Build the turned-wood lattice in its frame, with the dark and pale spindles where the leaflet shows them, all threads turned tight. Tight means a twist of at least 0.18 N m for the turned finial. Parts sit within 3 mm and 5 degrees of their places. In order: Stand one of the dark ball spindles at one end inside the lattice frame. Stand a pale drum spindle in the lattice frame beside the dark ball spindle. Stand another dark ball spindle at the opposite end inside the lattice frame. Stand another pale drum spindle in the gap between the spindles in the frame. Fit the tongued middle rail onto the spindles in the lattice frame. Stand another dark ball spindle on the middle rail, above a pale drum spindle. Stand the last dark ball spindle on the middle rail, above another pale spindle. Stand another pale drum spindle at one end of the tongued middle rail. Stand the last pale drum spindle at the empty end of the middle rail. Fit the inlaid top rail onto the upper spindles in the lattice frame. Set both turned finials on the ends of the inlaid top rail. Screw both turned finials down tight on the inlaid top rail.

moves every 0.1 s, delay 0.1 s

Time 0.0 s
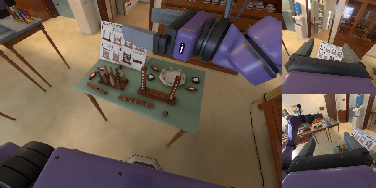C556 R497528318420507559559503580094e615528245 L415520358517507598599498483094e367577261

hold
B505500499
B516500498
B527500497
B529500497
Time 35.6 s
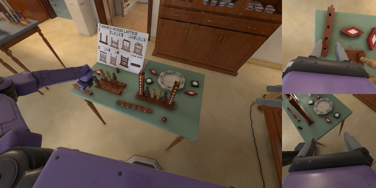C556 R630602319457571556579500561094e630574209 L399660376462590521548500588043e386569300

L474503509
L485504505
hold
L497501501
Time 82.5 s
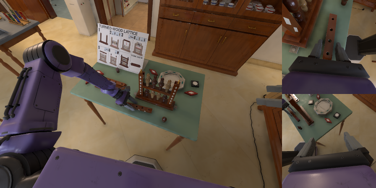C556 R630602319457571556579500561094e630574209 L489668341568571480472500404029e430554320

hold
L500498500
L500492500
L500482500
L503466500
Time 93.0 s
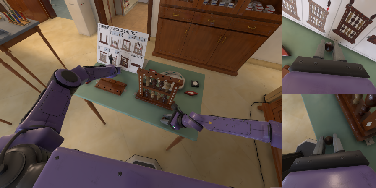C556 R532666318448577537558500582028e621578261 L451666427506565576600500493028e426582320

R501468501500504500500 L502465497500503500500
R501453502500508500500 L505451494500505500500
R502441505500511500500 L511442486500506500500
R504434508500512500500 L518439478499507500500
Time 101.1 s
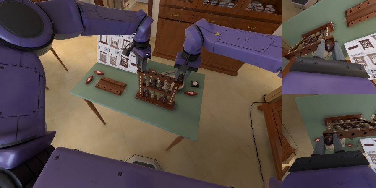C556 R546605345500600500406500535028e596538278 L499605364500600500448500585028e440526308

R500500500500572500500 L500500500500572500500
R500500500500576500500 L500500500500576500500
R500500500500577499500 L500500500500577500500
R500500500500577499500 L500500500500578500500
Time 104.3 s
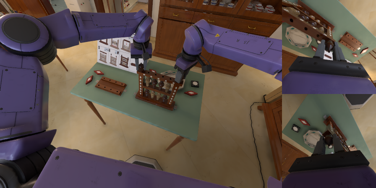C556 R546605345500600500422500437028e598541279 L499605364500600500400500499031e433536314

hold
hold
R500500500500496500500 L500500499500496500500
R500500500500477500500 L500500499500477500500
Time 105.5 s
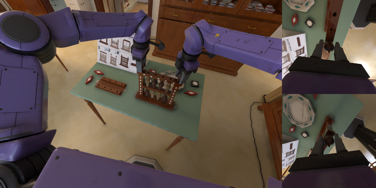C556 R546605345500600500537500407037e597541279 L499605364500600500471500404037e433535314

R500499500500422500500 L500500499500423500500
R500499499500423500500 L499499500500423500500
R500499499500423500500 L500499500500423500500
R500500499500423500500 L500499500500422500500
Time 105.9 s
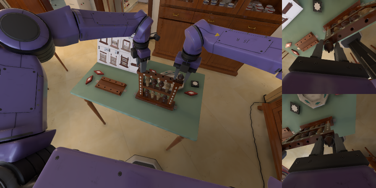C556 R546605345500600500593500464037e597540279 L499605364500600500551500414037e434534313

R500500500500422500500 L500500500500422501500
R500500500500422500500 L500500499500422500500e505493496
R500500500500422500500 L500500499500422500500
R500500500500422500500 L500500500500422500500
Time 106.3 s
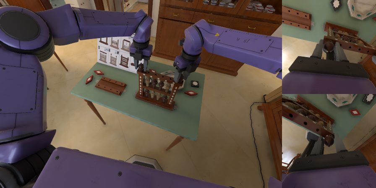C556 R546605345500600500590500544037e597539278 L499605364500600500598500479037e435532312

R500500500500422500500 L500499500500422500500
R500500500500422500500 L500500500500423500500
R500500500500423500500 L500500500500423500500
R500500500500423500500 L500500500500423500500
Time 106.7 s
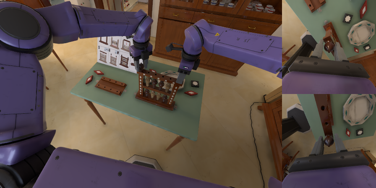C556 R546605345500600500529500596037e597539278 L499605364500600500582499557037e436530311

R500500500499423500500 L500500500500422500500
R500500500499422500500 L500500500500422500500e508492495
R500500500499422500500 L500500500499422500500
R500499500500422500500 L499500500499422500500
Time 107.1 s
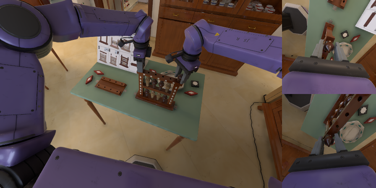C556 R546605345500600500449500586037e596539278 L499605364500600500513499599037e438529310

R500499500500426501500 L500499500500426500500
R500499500500445501500 L500499500500445500500
hold
R500500500500486500500
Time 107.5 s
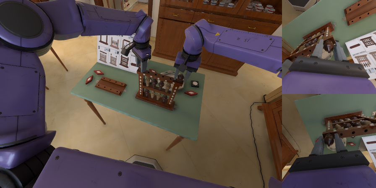C556 R546605345500600500405500531037e596539278 L499605364500600500445500583037e440527308

R500500500500495500463 L500500500500495500463
hold
hold
hold
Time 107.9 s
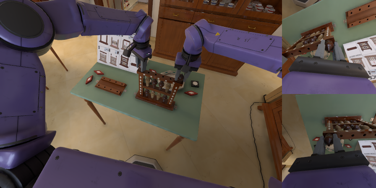C556 R546605345500600500403500524028e596539278 L499605364500600500438500579028e441526308

R500500499500504500500 L500500499500504500500
R500500499500523500500 L500500499500523500500
R500500499500546500500 L500500499500546500500
R500500499500564500500 L500500499500564500500
R500500499500573500500 L500500499500573500500
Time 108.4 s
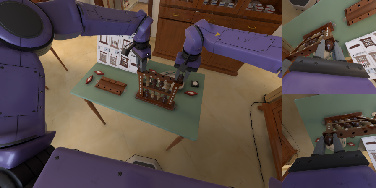C556 R546605345500600500406500534028e597539278 L499605364500600500447500585028e440527308

R499500500500576500500 L500500500500576500500e495506504
R499500500500577500500 L500500500500577500500
R499500500500577500500 L500500500500577500500
R499500500500577500500 L500500500500577500500
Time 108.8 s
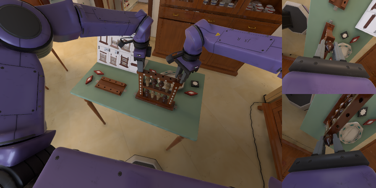C556 R546605345500600500464500593028e597539278 L498605364500600500530500596028e438529310

R499500500500577500500 L500500500500577500500
R499500500500578500500 L500500500500578500500
R499500500500578500500 L500500500500578500500
R499500500500578500500 L500500500500578500500
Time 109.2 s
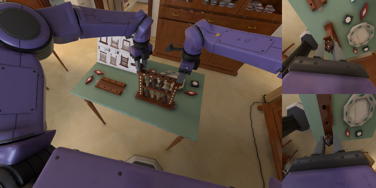C556 R546605345500600500544500590028e597539278 L498605364500600500590500544028e436531311

R499500501500578500500 L500500500500578500500
R499500501499577500500 L500500500500578500500e497503501
R499500501500577500500 L500500500500578500500
R500500501500578500500 L500500500500578500500
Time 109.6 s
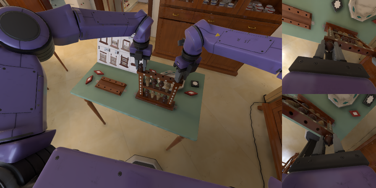C556 R546605344500600500596500528028e597540279 L499605364500600500593500463028e435533313

R500500501500578500500 L500501500500577500500
R500501501500578500500 L500501500500577500500
R500501501500578500500 L500501500500577500500
R500501501500578500500 L500501500500578500500
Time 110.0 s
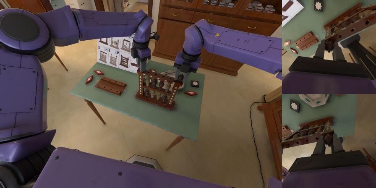C556 R546605344500600500586500449028e597540279 L499605364500600500536500407028e434534313

R500501501500578500500 L500501500500578500500
R500501501500578500500 L500501500500578500500
R501501501500577500500 L500501500500578500500e499501500
R501501500500577500500 L500501500500578500500
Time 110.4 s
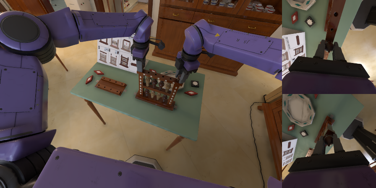C556 R546605345500600500521500402028e597541279 L499605364500600500456500410028e433535314

R501501500500578500500 L500501499500578500500
R501501500500574500500 L500501499500574500500
R501501500500555500500 L500501499500555500500
R500501500500533500500
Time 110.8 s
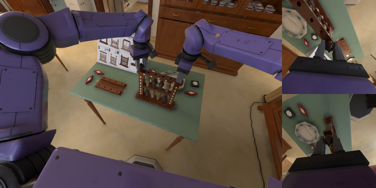C556 R546605345500600500443500418028e598542279 L499605364500600500404500471028e433536314

hold
L500501499500505500500
hold
hold
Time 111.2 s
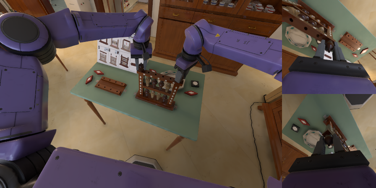C556 R546605345500600500422500437028e598542279 L499605364500600500400500498028e433536314

hold
R500501500500499500510 L500501499500500500510
R500501500500499500509 L500501499500500500509
R500500500
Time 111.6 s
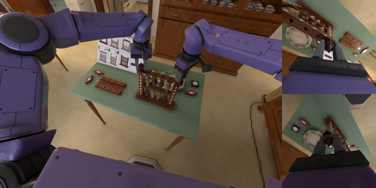C556 R546605345500600500422500438038e598542279 L499605364500600500400500499038e433536314

L500499501
R500499499500496500500 L500499501500496500500
R500499499500477500500 L500499500500476500500
R500500499500455500500 L500500500500454500500
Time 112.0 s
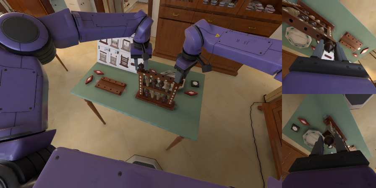C556 R546605345500600500423500436037e598542279 L499605364500600500400500497037e433536314

R500500500500437500500 L500500500500436500500
R500500500500428500500 L500500500500428500500
R500500500500424500500 L500500500500424500500
R500500500500423500500 L500500500500423500500e502495498
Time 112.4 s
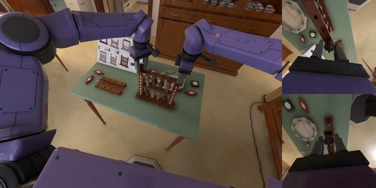C556 R546605345500600500466500406037e598541279 L499605364500600500416500447037e433536314

R500500500500422500500 L500500500500423500500
R500500500500422500500 L500499499500423500500
R500500500500422500500 L500500499500422500500
R500500500500422500500 L500500499500422500500
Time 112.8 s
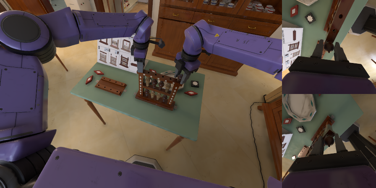C556 R546605345500600499555500416037e597541279 L499605364500600500491500400037e434535314

R500500500500423500500 L500500500500422500500
R500500500500423500500 L500500500500422500500e503494496
R500500500500423501500 L500500500501422500500
R500499500500422501500 L500500500500423500500
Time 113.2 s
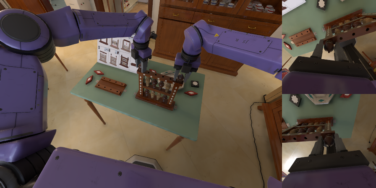C556 R546605345500600499599499483037e597540279 L499605364500600500568500426037e434534313

R500499500500422501500 L500500500500423500500
R500499500500422500500 L500500500500423500500
R500500500500422500500 L499499500500422500500
R500500500500422500500 L500499500500422500500
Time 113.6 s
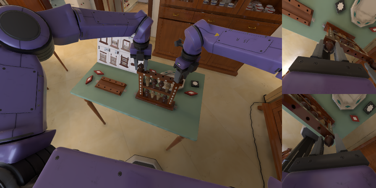C556 R546605345500600500579500561037e597540279 L499605364500600500600500499037e435532312

R500500499500423501500 L500499500500422500500e506493496
R500500499500423501500 L500500500500422500500
R501500500500423500500 L500500500500422500500
R501500500500422500500 L500500499500422500500
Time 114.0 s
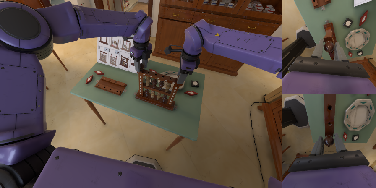C556 R546605345500600500509500600037e597539279 L499605364500600500568500573037e436530311

R500500500500422500500 L500500500500423500500
R499500500500422500500 L500500500500423500500
R500500500500422500500 L500500500500423500500e509492495
R500500500500426500500 L500499500500426500500
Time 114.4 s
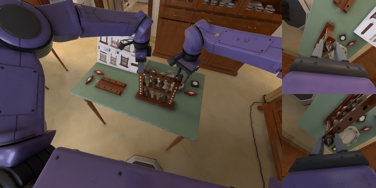C556 R546605345500600500433500574037e597539278 L499605364500600500493500600037e438528310

R500500500500445500500 L500499500500445500500
hold
L500500500500486500500
R500500500500495500463 L499500500500495500463
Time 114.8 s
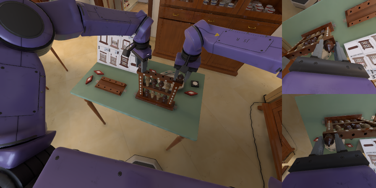C556 R546605345500600500404500526037e596539278 L499605364500600500441500581037e440527308

hold
hold
hold
R500500500500504500500 L500500499500504500500
R500500500500523500500 L500500499500523500500
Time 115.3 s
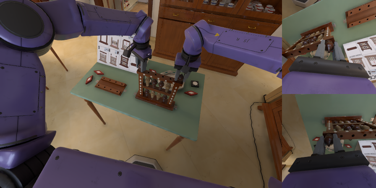C556 R546605345500600500403500524028e596539278 L499605364500600500439500579028e440526308

R500500500500546500500 L500500499500545500500
R500500500500564500500 L500500499499563500500
R500500500500573500500 L500500499499572500500
R500500500500576500500 L500500499500576500500
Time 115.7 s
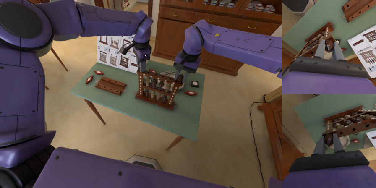C556 R546605345500600500418500557028e597539278 L499605364500600500470500595028e439527309

R499500500500577500500 L500500499500577500500
R499500500500577500500 L500500500500578500500
R499500500500577500500 L500500500500578500500e496505503
R499500500500578500500 L500500500500578500500
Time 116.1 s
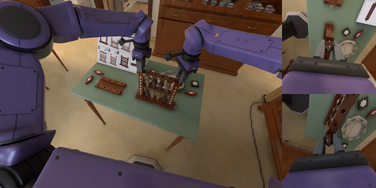C556 R546605345500600500484500599028e597539278 L498605364500600500548500588028e437530311

R499500500500578500500 L500500500500578500500
R499500500500578500500 L500500500500578500500
R499500500500577500500 L500500500500578500500
R499500501500577500500 L500500500500577500500
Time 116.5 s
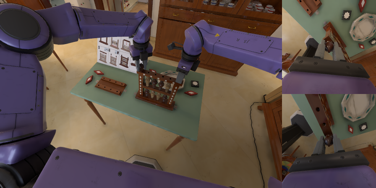C556 R546605345500600500553500585028e597540279 L498605364500600500594500534028e435532312

R499500501500578500500 L500500500500577500500
R500500501500578500500 L500500500500578500500
R500500501500578500500 L500500500500578500500
R500500501500578500500 L500500500500578500500e499502501
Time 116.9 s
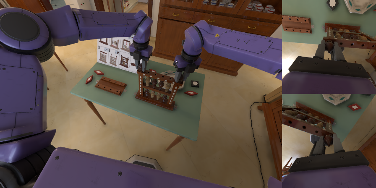C556 R546605345500600500600500508028e597540279 L499605364500600500584500445028e434533313

R500500501500578500500 L500500500500578500500
R500500501500578500500 L500500500500578500500
R500500501500578500500 L500500500500578500500
R500500501500577500500 L500500500500577500500
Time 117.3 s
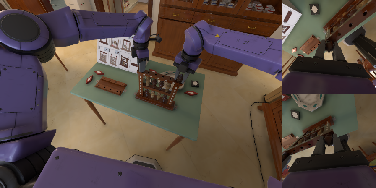C556 R546605345500600500574500432028e598541279 L499605364500600500516500401028e434534313

R500500501500577500500 L500500500500577500500
R500500500500577500500 L500500500500577500500
R500500500500578500500 L500500500500578500500
R500500500500578500500 L500500500500578500500
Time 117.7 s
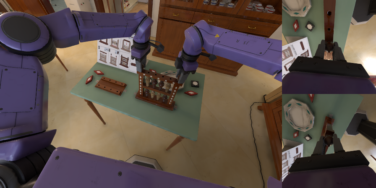C556 R546605345500600500501500400028e598542279 L499605364500600500439500421028e433536314

R500500500500574500500 L500500500500574500500
R500500500500555500500 L500500500500555500500
R500500500500533500500 L500500500500533500500
hold
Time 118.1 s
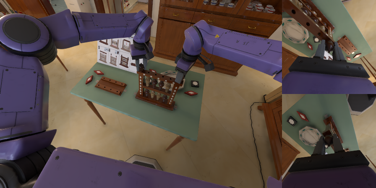C556 R546605345500600500431500428028e598542279 L499605364500600500401500486028e433537314

hold
hold
hold
R500500500500500500510 L500500500500500500510
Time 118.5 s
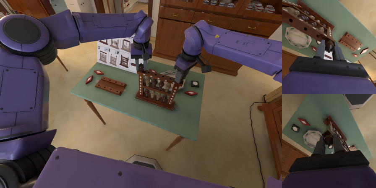C556 R546605345500600500422500437028e598543279 L499605364500600500400500499028e433537314

R500500500500500500509 L500500500500500500509
hold
hold
R500500499500496500500 L500500499500496500500
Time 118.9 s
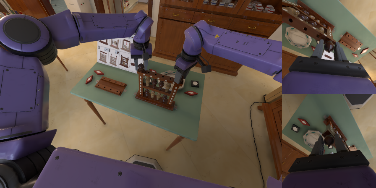C556 R546605345500600500422500437037e598543279 L499605364500600500400500499037e433537314

R500500499500477500500 L500500499500477500500e501496498
R500500500500455500500 L500500499500455500500
R500500500500437500500 L500500500500437500500
R500500500500427500500 L500500500501428500500
